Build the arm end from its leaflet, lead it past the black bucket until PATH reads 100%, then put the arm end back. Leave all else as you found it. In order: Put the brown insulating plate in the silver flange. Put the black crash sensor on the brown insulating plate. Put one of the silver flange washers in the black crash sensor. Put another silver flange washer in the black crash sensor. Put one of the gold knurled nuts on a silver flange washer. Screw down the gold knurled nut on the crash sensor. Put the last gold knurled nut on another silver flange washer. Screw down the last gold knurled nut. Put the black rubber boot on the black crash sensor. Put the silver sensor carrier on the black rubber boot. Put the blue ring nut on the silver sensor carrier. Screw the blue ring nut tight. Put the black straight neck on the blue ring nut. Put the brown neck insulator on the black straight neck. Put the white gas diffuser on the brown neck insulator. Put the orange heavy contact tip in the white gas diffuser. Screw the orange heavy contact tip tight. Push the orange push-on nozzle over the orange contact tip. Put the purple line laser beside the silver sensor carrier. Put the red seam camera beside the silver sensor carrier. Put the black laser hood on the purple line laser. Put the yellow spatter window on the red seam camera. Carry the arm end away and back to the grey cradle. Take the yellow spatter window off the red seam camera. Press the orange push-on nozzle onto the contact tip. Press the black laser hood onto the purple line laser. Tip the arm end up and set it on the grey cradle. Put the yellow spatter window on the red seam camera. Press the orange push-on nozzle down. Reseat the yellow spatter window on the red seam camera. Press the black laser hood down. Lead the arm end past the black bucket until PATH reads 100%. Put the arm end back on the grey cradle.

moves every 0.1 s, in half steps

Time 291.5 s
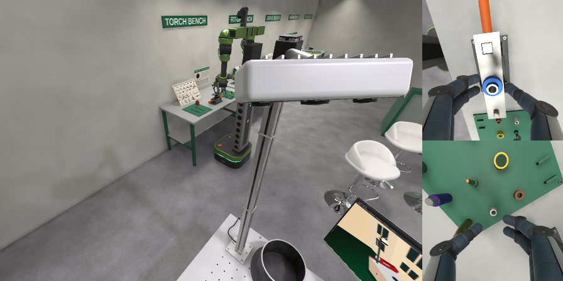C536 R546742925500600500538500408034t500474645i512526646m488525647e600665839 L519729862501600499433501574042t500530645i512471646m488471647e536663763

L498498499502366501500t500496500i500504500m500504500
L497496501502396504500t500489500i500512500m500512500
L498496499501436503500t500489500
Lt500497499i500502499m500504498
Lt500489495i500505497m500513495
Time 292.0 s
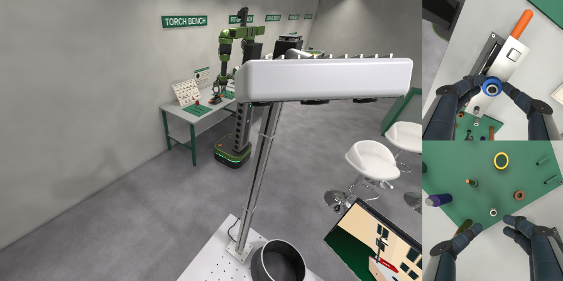C536 R546742925500600500538500408034t500474645i512526646m488525647e600665839 L519729862500600500402500521032t500524646i512480647m488471649e537661772

L500498500500498500500t500477489i500513494m500524491
L500498500500502500500t500470485i500520492m500530489
L500496500500516500500i500518493
L500496500502528501500t500471486i500519493m500533488
L502496501502542501500
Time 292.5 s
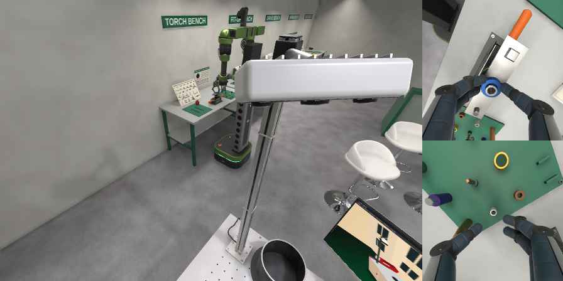C536 R546742925500600500539500408034t500474645i512526646m488525647e600665839 L519729862501600499403501526027t500521643i512482645m488472647e536661772

L502496501502546501500i500519492
L502496501502536501500m500530489
hold
hold
hold
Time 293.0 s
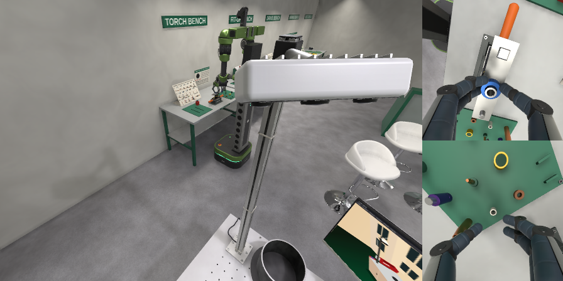C536 R545742925500600500539500408034t500474645i512526646m488525647e600665839 L518729861501600499411501545022t500520643i512485644m488475647e536662768

L505496503i500515494m500527489
hold
Lt500480491i500511496m500521493
Lt500493498i500504499m500507498
Lt500501500i500499500m500499500
Lt500502500i500498500m500498500
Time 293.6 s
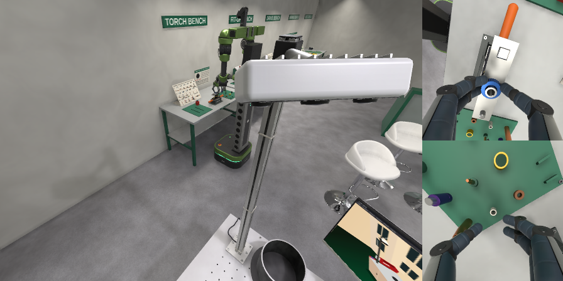C536 R546742925500600500538500408034t500474645i512526646m488525647e600665839 L518729861500600499411501545025t500522644i512483644m488475647e536662768

Lt500503500i500497500m500496500
Lt500503500i500496500m500495500
Lm500496500
Lt500502500m500498500
Lt500501500
